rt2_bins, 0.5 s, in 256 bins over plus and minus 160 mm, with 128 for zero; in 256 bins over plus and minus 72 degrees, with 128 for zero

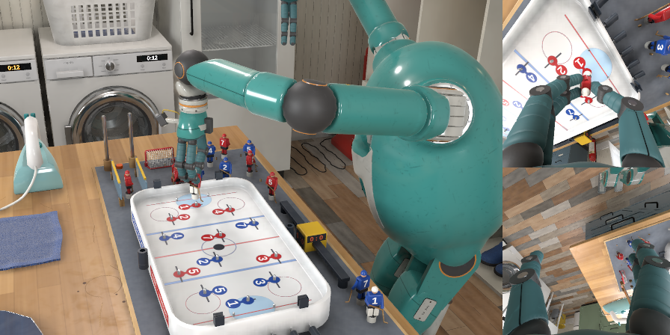R 310 -310 313, 1 0 -100, 0 100 0, 126, tips 0 -75 146, 12 74 147, -12 74 147. L 537 192 124, 1 4 -100, -38 -93 -4, 9, tips 0 13 145, 12 -13 147, -12 -13 147. Base. Camera 441 1407 718, -2 -90 -43, -100 2 1

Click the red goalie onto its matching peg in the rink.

0 128 128 128 128 128 128 0 128 128 128 128 128 128 128 128 128 126 129 120 129 128 128 255 128 128 128 128 128 128 128 128 128 128 128 128
